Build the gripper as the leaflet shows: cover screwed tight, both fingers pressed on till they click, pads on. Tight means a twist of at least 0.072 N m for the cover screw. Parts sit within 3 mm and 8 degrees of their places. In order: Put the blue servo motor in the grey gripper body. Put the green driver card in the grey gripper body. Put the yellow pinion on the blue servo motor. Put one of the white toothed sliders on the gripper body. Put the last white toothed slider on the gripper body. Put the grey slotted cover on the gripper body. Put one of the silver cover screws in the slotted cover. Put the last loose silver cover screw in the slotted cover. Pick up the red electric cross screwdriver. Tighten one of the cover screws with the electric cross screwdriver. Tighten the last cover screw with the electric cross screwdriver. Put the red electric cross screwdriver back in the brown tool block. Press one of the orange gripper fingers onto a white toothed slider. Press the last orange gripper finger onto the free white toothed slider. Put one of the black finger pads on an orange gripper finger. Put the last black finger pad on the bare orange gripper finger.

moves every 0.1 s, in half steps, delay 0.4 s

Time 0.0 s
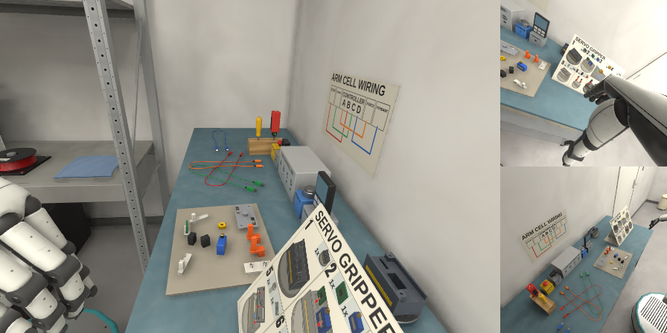C526 R432568302500600501600500491136t521485675i530648677m506649678r482650673l460647646e317501363

hold
R500494500
R500484500e500486500
R498472499e500470500
R498460499e500460500
R499450502e500458500
R499448502e500458500
R498454499e500458500
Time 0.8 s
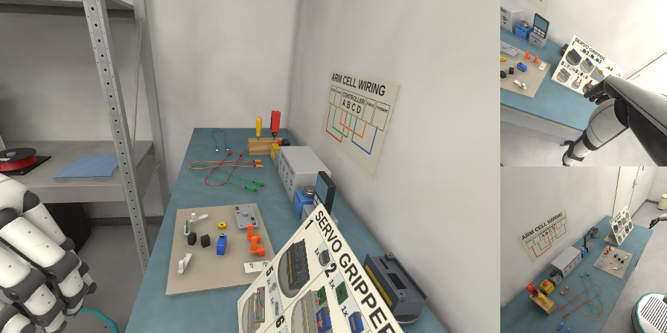C526 R432566302500600501600500491136t521485675i530648677m506649678r482650673l460647646e318500363

R498456499e500458500
R500458500e500458500
R500460500e500458500
R500460500e500460500
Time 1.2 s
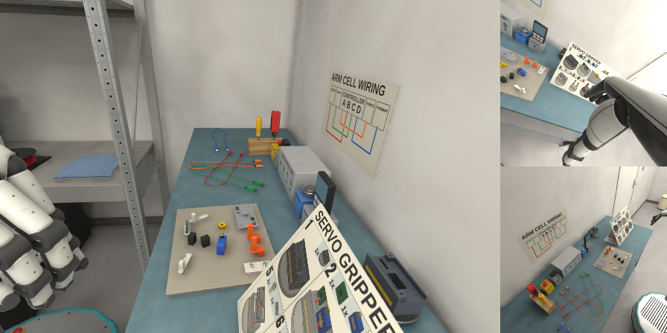C526 R432554302500600501600500491136t521485675i530648677m506649678r482650673l460647646e317489363

R498460499e500460500
R498458499e500458500
R498458499e500458500
R500458500e500460500
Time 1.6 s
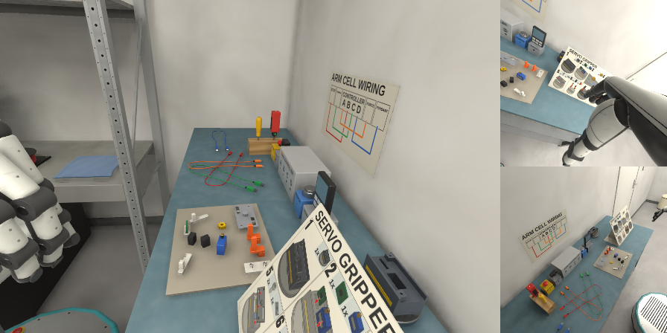C526 R432546302500600501600500491136t521485675i530648677m506649678r482650673l460647646e317482363

R500464500e500460500
R500478500e500464500
hold
hold
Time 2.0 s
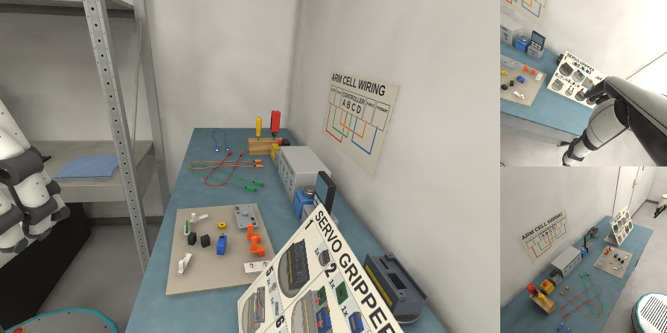C526 R432537302500600501600500491136t521485675i530648677m506649678r482650673l460647646e317473363

hold
hold
hold
B501499500
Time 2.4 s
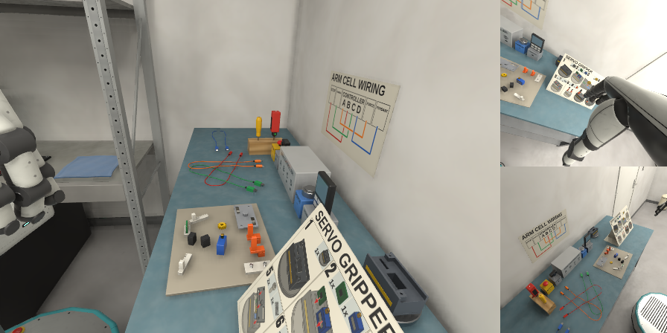C526 R432534302500600501600500491136t521485675i530648677m506649678r482650673l460647646e318466363

B506496500
B514489500
B524481500
B533474500
B539469500
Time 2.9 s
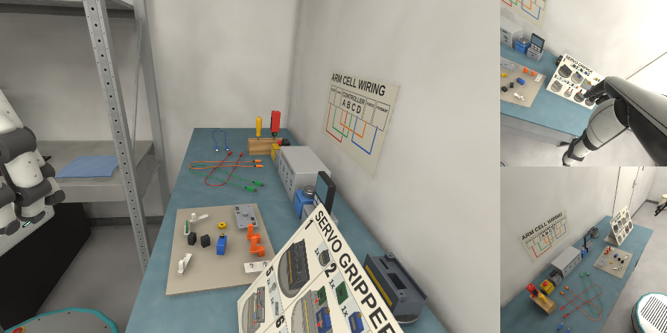C526 R432533302500600501600500491136t521485675i530648677m506649678r482650673l460647646e318466363

R501500498 B545465500
B548462500
B550460500
B550460500
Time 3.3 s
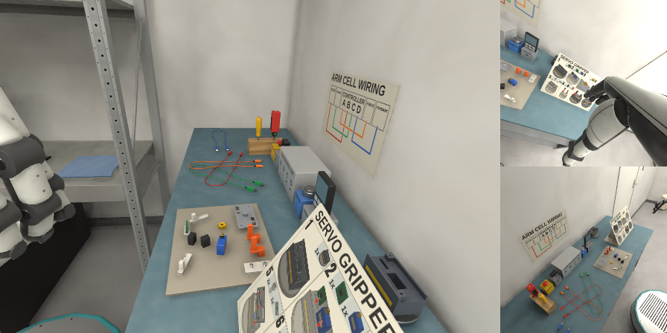C526 R441533294501600500600500491136t521484675i530648677m506649678r482650673l460647646e326466355

B546464500
B542467500
B536471500
B528478500
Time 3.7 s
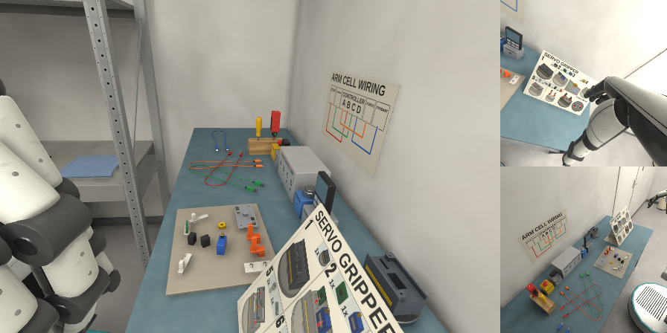C526 R460533276500600500600500491136t521484675i530648677m506649678r482650673l460647646e346466337

B520485500
B510492500
hold
hold
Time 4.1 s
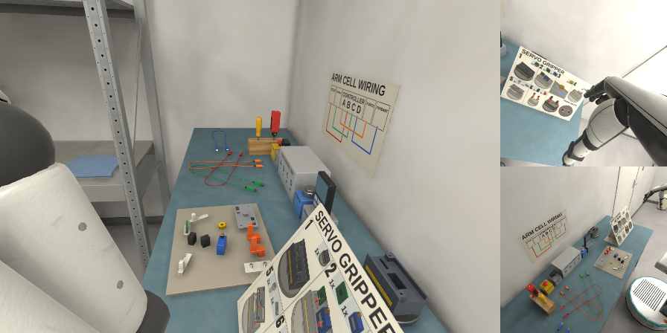C526 R478534259500600501600500491136t521484675i530648677m506649678r482650673l460647646e363466320

R499498502
hold
hold
hold
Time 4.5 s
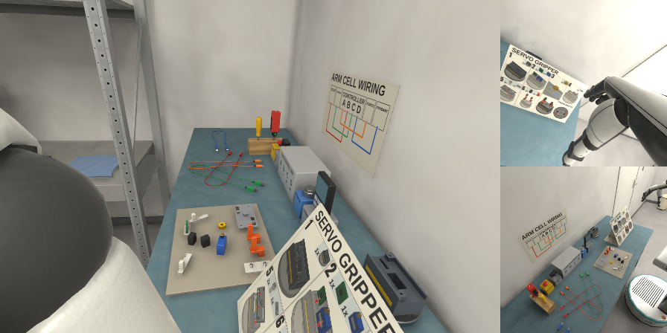C526 R483533254500600501600500491136t521484675i530648677m506649678r482650673l460647646e368466315

hold
Ri499500500m500497500
Ri497500500m500473498r500485502l500497502
Ri494500500m501437479r501441491l502469509
Ri493500499m502423446r502416458l509424494
Rm503444439r503428424l511413455
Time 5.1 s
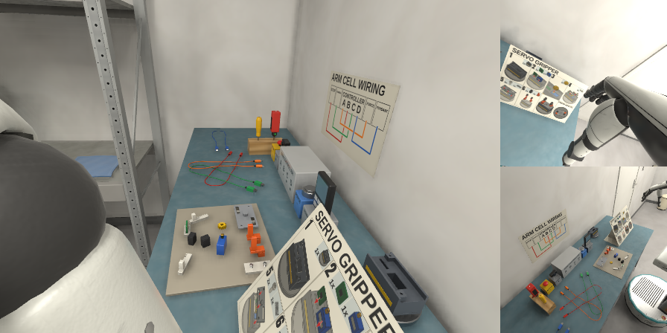C526 R483533254500600501600500491136t521484675i530648677m506649678r482650673l460647646e368466316

Rm502476456r501467433l506445432
Rm501495483r501493469l502484451
Rm500498491r501500496l501501481
Ri499501500m500500493r501501497l501501494
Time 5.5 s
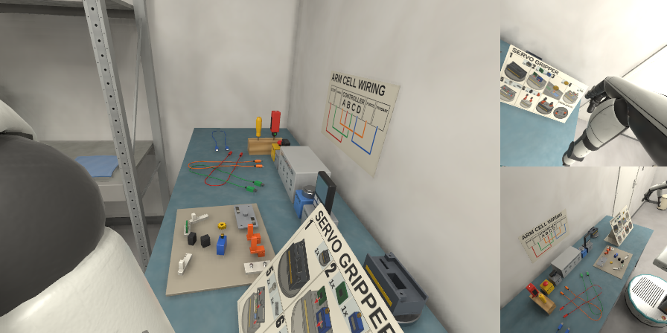C526 R483533254500600501600500491110t521484675i524647677m507585655r483590662l464610655e368466316

R500498511t500506501i500496500l501501495
R501494526t500511501i500490500l500501496
R500500543t500513501i500488500
R500514554t500513500i500489500r500500499
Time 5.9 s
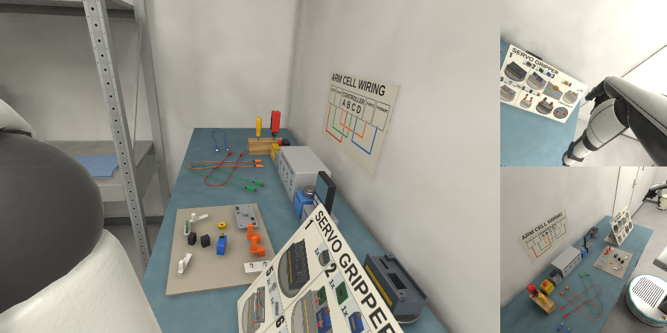C526 R483533254500600501600500491097t521484675i522643678m509562611r485556599l470554590e368466316

R501528563t500512500i500488500
R503536570t500513500i500488500
R502540572t500513500i500489500
R501544574t500512500i500488495
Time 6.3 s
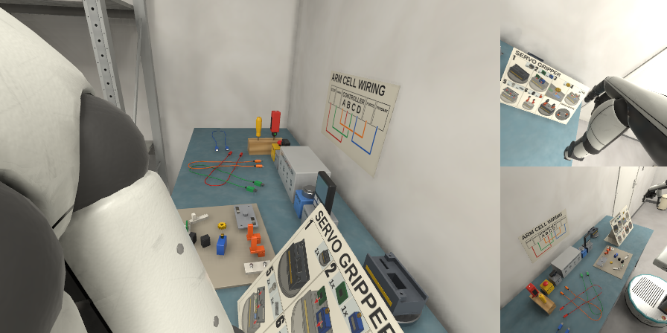C526 R483533260500600501600500491081t522495677i522633678m509562605r486557594l470556585e365467317

R501544574t500510499i500488489
R502546576t500509494i501488482
R502546576t500510486i502489483
R502544572501502498500t501509484i502490490
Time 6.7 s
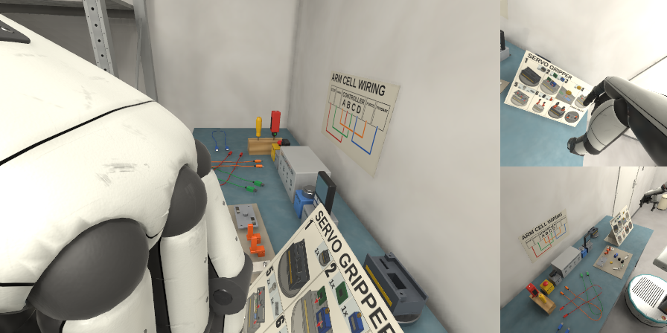C526 R484541275500600500600500491058t522511677i522619678m509562605r486557594l470555585e358468318

R503546574t500503491i502490496
R503546574t501506491i501490500
R502546572t501510494i500495500
R501546574t502511495i500495500
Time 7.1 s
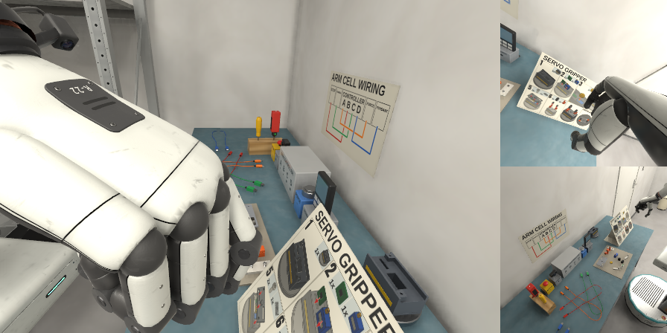C526 R484551291500600500600500491036t522525671i523602660m509562605r486557594l470555585e353469316

R503544574t501508498i500495500
R503546574t501506500
R503548574t500504500i500499500
R503546574t500502499i501495498m500500499r500500499l500500499
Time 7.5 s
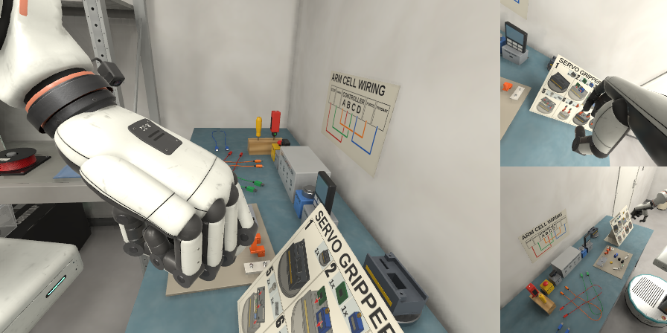C526 R485561308500600500599500490021t523533657i525591657m509562605r486557594l470555585e352469311

R503546574t500500499i500499499m500500501r500499500l501500500
R503546574503502499500t500504500r500500501
R504546572t501505499i501496499m500500499r500500499l501500499
R502546572t501510497i502491496m500500496r500500496l500500496
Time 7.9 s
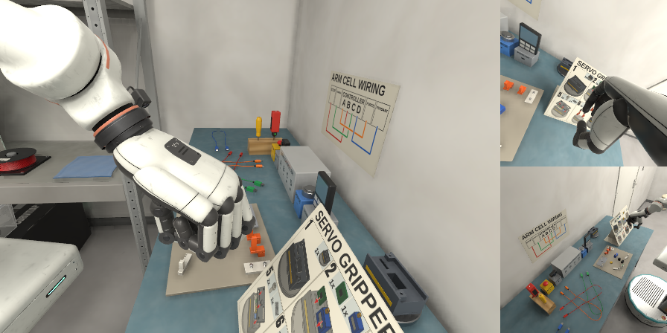C526 R486572324500600499599500490010t524543655i525587657m509562605r486557594l470555585e358467307

R501546574t500501500i500499500m500501500r500500499l499500500
R503544574i499504501r500500501l500500502
R503546574
R504546572i499503501l501500501
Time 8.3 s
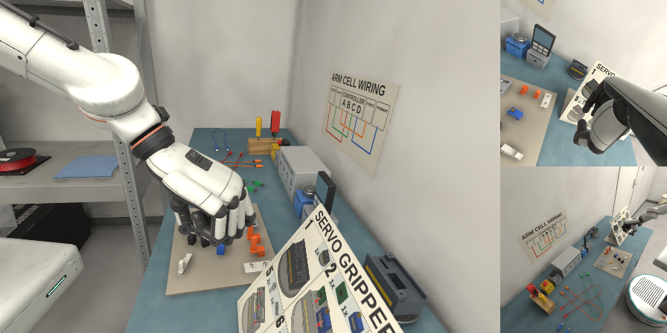C526 R487582341500600500599500489006t524546654i525586656m509561605r486557594l470555585e370466307

R502546572
R503546570
R502544561
R500544554
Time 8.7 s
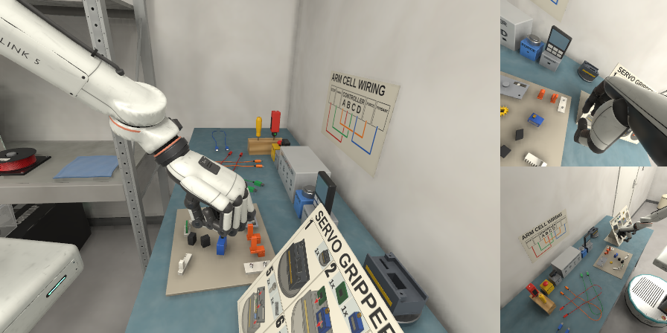C526 R487592358500600499599500489005t524548654i526585656m509562605r486557593l470555585e383466314

R500542543
R501536530
R501530520
R501522509
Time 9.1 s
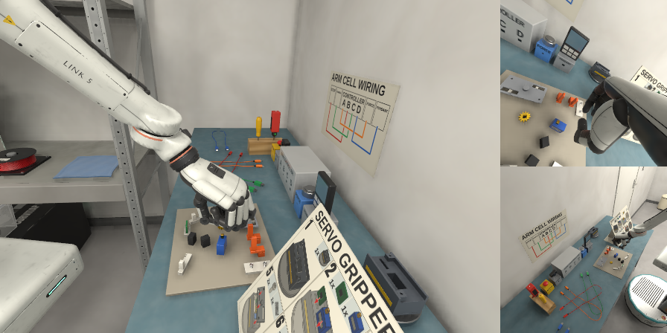C526 R488603373499600499599501489005t524547654i525586656m509562605r486557593l470555585e395469324

R499514502501500498500
hold
hold
hold
